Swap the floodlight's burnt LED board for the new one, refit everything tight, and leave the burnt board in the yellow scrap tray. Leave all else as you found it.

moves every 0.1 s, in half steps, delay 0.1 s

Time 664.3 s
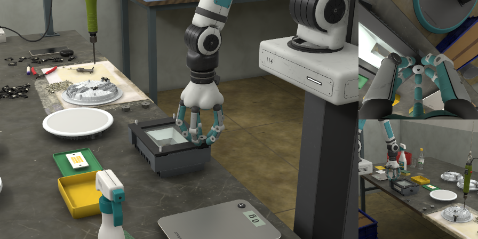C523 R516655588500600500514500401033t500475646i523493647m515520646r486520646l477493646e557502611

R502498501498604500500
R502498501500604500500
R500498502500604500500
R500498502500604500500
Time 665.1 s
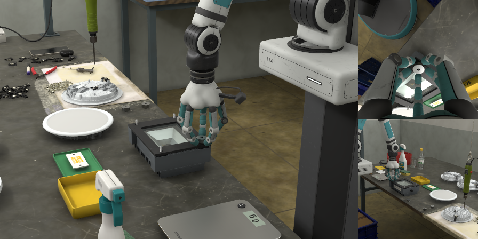C523 R516655588500600500401500488034t500475647i524492647m515520647r485520646l476492647e557502611

R500498502500604500500
R500498502500604500500
R500498502500604500500
R500498502500604500500
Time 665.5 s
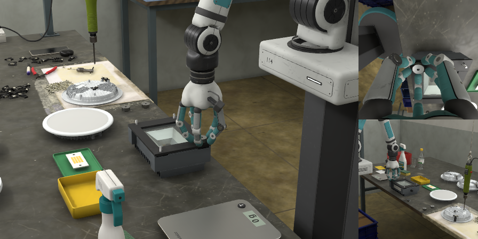C523 R516655588500600500416500554034t500475647i524492647m515520647r485520646l476492647e557502611

R500498502500604500500
R502498501500604500500
R502498501500604502500
R500500502500604502500
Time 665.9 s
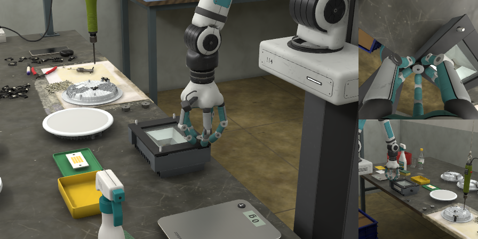C523 R516655588500600500489500599034t500475647i524492647m515520647r485520646l476492647e557502611

R500500502500604500500
R500498502500606500500
R500498502500586500500
R500498502498542500500
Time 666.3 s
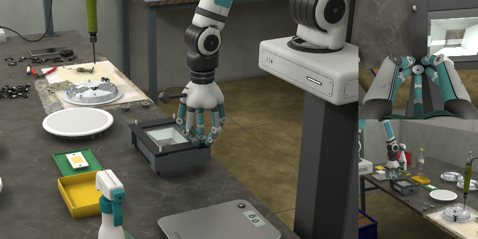C523 R516655588500600500562500579034t500475647i524492647m515520647r485520646l476492647e557502611

hold
R503498503500500500500
hold
hold
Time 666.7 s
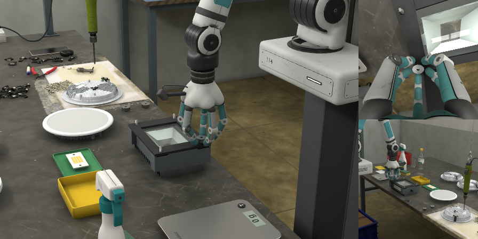C523 R516655588500600500570500571034t500475647i524492647m515520647r485520646l476492647e557502611

Rt500504500i497501500m498497500r502498500l504501500
Rt500506500i495502500m497496500r503497500l505502500
R500498502500498500500t500506500m496496500r503496500l506502500
R500498502500494500500t500506500i495502500m496496500r503496500l506502500
R503500503500478500500t500500499i495501499m497496499r503496500
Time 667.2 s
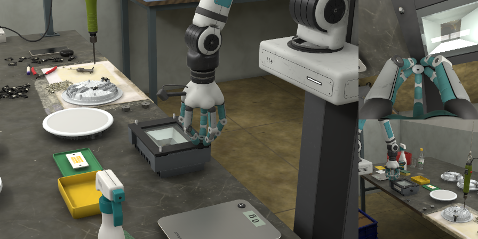C523 R516655588500600500569500572026t500480647i520494647m512517647r487518646l480494647e557502611

R503500503500458500500t500503499i498500499m499498499r501499500l503501499
R503500503500432500500t500507496i493501496m496494496r503496497l508503495
R500500502500410500500t500511495i489503494m494490494r506492494l513505492
R500498502500400500500t500512494i486504492m492488492r507490493l515505491
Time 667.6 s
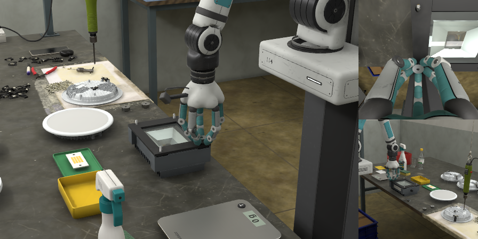C523 R516655588500600500551500586023t500480647i519494647m511516647r489515647l482494648e557502611

R503498503500398500500r507491494
R503498503498396500500l514504492
R503498503500396500500i487503493
R501498504500398500500
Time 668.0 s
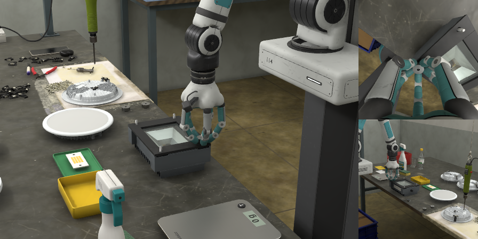C523 R516655588500600500468500595021t500482647i518495646m511515646r489515646l483495647e557502611

R501498504500398500500
R503498503500398500500
R503498503500396500500
R503498503500396500500
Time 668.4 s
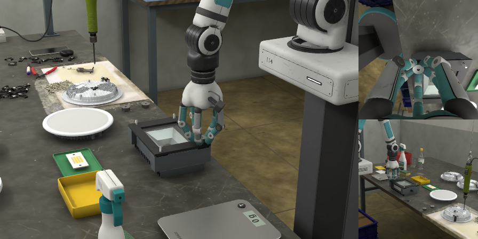C523 R516655588500600500411500545021t500482647i518495646m511515646r489515646l483495647e557502611

R501498504500398500500
R501498504500398500500
R502498501500398500500
R502498501500396500500
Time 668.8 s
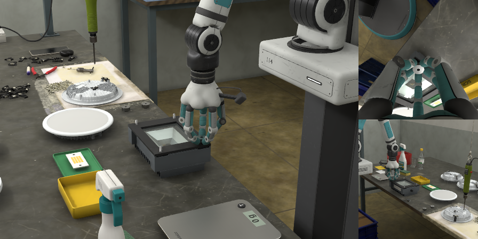C523 R516655588500600499405500470021t500482647i518495646m511515646r489515646l483495647e557502611

R501498504500396500500
R501498504500398500500
R502498501500398502500
R502498501500398502500
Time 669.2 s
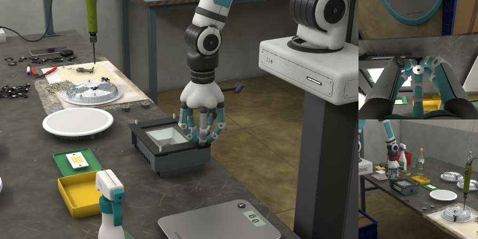C523 R516655588500600499445500416021t500482647i517495646m511515646r489515646l483495647e557502611

R501496504500396500500
R501498504500396500500
R502498501500398500500
R502496501500398500500i488501494m493488493r508491494l515503492
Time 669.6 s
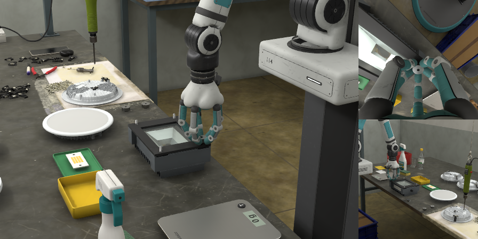C523 R516655588500600500520500402021t500482647i517495646m511515646r489515646l483495647e557502611

R500498502500396500500
R502498501500396500500
R503496503500398500500
R503498503500400500500
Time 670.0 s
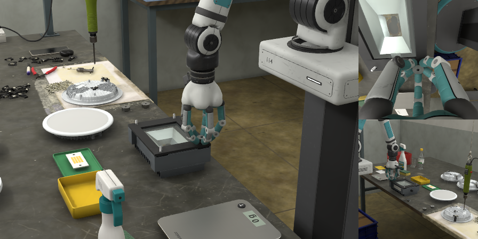C523 R516655588500600500588500453021t500482647i517494646m511515646r489515646l482495647e557502611

R503498503500428500500
R503498503498470500500
R502498501498494500500
R500498502500500500500
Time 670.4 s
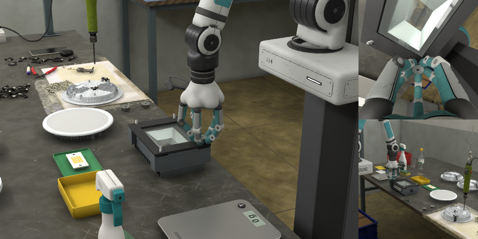C523 R516655588500600500600500502020t500482647i517494646m511514646r489515646l482495647e557502611

hold
Rt500510495i490503495m493490494r506492495l514502493
R503498503500502500500t500504498i495501498m497496498r503496498l506501497
Rt500499500i500499500m501500500r500501500l499500500
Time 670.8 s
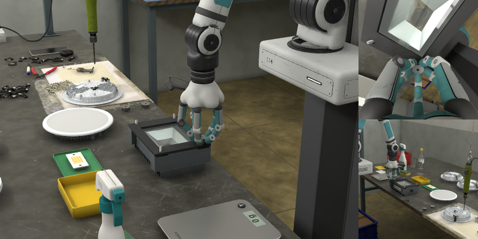C523 R516655588500600500600500503021t500482647i517494646m511514646r489515646l482495647e557502611

R500498502500510500500
R500498502500522500500i501500500m501501500r500501500
R500498502500550500500t500500499r499501500l500500499
R500498502500582500500t500498500i502500500m501502500r498501500l499499500
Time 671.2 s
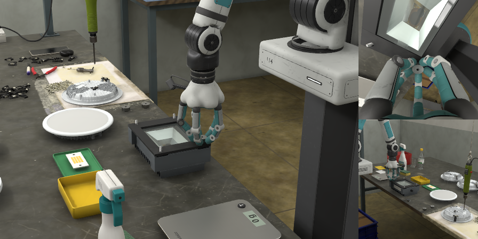C523 R516655588500600500600500495024t500480647i518493647m512515647r489516646l480495647e558502611

R500498502500600500500t500494500i505499500m503504500r496504500l495497500
R500498502500604500500t500494500i505499500m502504500r497504500l495497500
R500498502500604500500t500497499l497498499
R500498502498604500500r499501500
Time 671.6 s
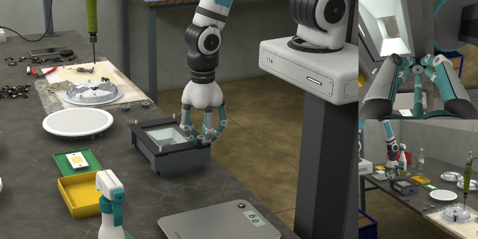C523 R516655588500600500573500432032t500475647i522492647m514518646r486519646l477493647e558502611

R500500502498604500500t500501500
R501500504500604500500
R501498504500604500500
R502498501500604500500
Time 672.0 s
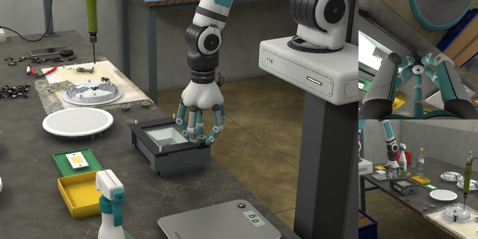C523 R516655588500600499513499401034t500475646i524492647m514520647r485520646l476492646e557502611

R502498501500604498500
R500498502500604498500
R500498502500604500500
R500500502500604500500
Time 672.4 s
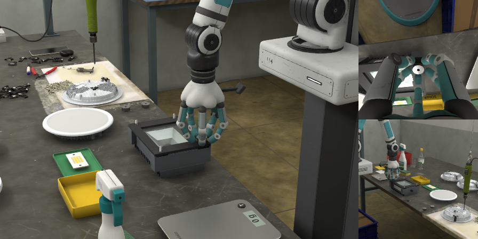C523 R516655588500600500431500428034t500475647i524492647m514520647r485520646l476492646e558502611

R500500502500604500500
R500498502500604500500
R500498502500604500500
R500498502500604500500
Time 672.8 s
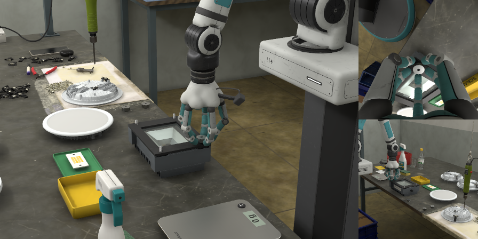C523 R516655588500600500401500488034t500475647i524492647m514520647r485520646l476492646e557502611

R500498502500604500500
R500498502498604500500
R500498502498604500500
R500498502500604500500
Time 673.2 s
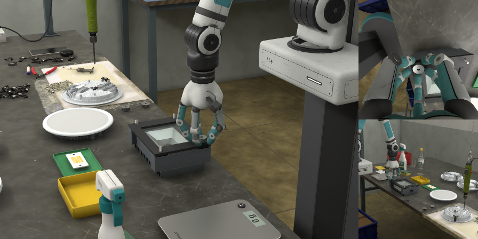C523 R516655588500600500428500570034t500475647i524492647m514520647r485520646l476492646e558502611

R500498502500604500500
R502500501500604500500
R503500503500604500500
R501498504500604500500
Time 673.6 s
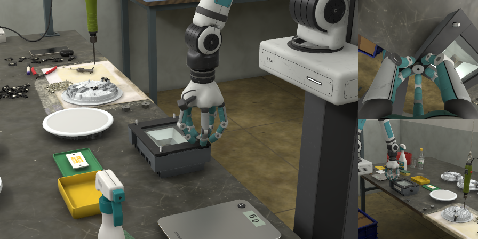C523 R516655588500600500499500600034t500475647i524492647m514520647r485520646l476492646e558502611

R500498502500604500500
R500498502500584500500
R500498502500542500500
R500498502500512500500
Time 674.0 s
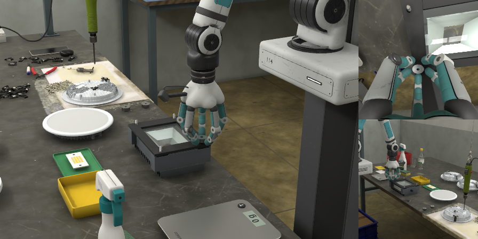C523 R516655588500600500562500579034t500475647i524492647m514520647r485520646l476492646e558502611

hold
hold
Rt500503500i497501500m498498500r501498501l502501501
R500500502500498500500t500505500i495502500m497496500r503496501l505502501
R500500502500496500500t500505500l504502500
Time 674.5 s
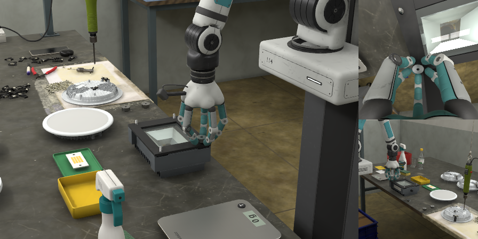C523 R516655588500600500570500571032t500476647i523492647m514519647r485520647l477492647e558502611

R500498502500494500500t500505500i495502500m497496500r504495500l506502500
R502498501498480500500t500502499i499500499m499499499r502498499l502501499
R502498501498458500500t500504498i495502497m497496497r504495497l506502497
R501498504500430500500t500507496i489503494m494491494r506492494l510503494
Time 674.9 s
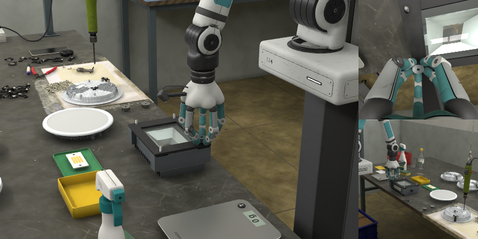C523 R516655588500600499561501579023t500480647i520494647m511516647r488516647l481494647e558502611

R501498504500410500500t500508496i488503494m494490494r506492494l510504494
R500498502500400500500t500508496r506492495l510504495
R500496502500398500500t500509495i488504493m495490494r507492494l511504494
R502496501500396500500
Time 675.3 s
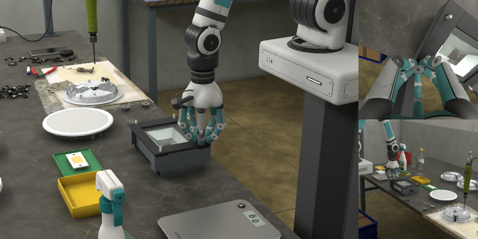C523 R516655588500600500497500600021t500481646i518494646m510515645r489514646l482494646e557502611

R502496501500396500500
R503496503498398500500t500508496i488503494m495489494
R501496504498398500500
R500496502500398500500
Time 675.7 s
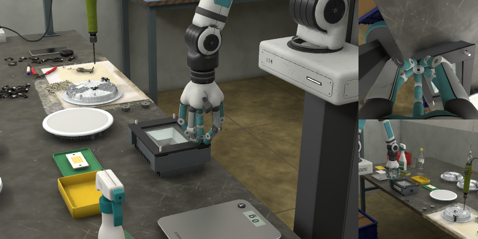C523 R516655588500600499428500569020t500482646i518494646m510515645r490514645l483495646e557502611

R502496501500396500500
R502496501500396500500
R502496501500398500500
R502496501500398500500
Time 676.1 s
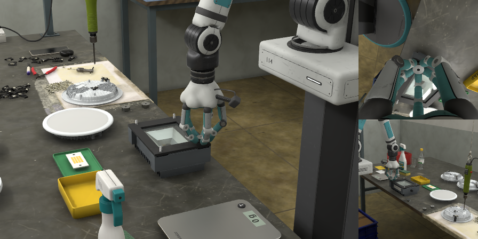C523 R516655588500600500400500498021t500482646i518494646m510515646r490515645l483495646e557502611

R503496503500398500500
R503496503500398500500
R502496501500396500500
R503496503500396500500
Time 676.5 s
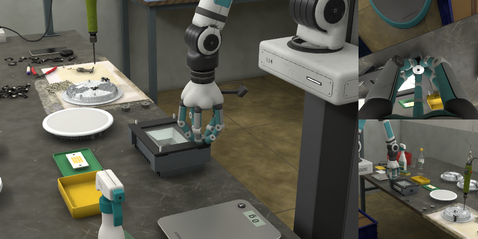C523 R516655588500600500430500429021t500482646i518494646m510515646r489515646l482495646e557502611

R503496503500398500500
R503496503500398500500
R503496503500398500500
R502498501500398500500
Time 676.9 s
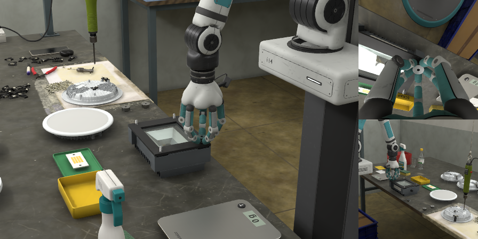C523 R516654588500600500501500400021t500482646i518494646m510515646r490515645l482495646e558502611

R502500501500396500500i488504493m495488494r506491495l512502494
R501498504500396500500
R501496504500398500500
R503496503500398500500
